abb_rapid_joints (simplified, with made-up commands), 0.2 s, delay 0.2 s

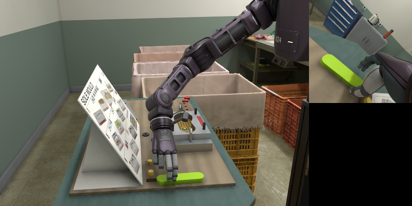R joints 55 9 -83 59 99 -40 -59, 485 124 43, 0 16 -99, 3 99 16, 49, tips 12 9 104, 20 70 105, 5 70 105, -8 34 55, -18 33 50. Torso joints 757. Base. Camera 607 784 483, -12 -93 -34, -99 13 -2
MoveAbsJ [54.7,8.6,-83.0,59.0,98.9,-40.5,-58.8], v10, fine, tool0;
g_MoveTo 48.6;
Set_thumb [12.3,8.9,104.2];
Set_index [19.6,69.7,105.4];
Set_middle [4.9,70.4,105.3];
Set_ring [-8.4,33.9,55.4];
Set_little [-18.2,32.8,50.2];
Set_torso [757.4];
Set_base [0.0,0.0,0.0];

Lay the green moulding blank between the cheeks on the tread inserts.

MoveAbsJ [52.9,7.0,-81.8,54.6,100.1,-40.8,-63.4], v100, fine, tool0;
g_MoveTo 41.0;
Set_thumb [12.9,10.8,104.2];
Set_index [20.6,67.5,105.5];
Set_middle [4.9,66.5,105.3];
Set_ring [-8.4,33.9,56.1];
Set_little [-17.2,32.8,50.2];
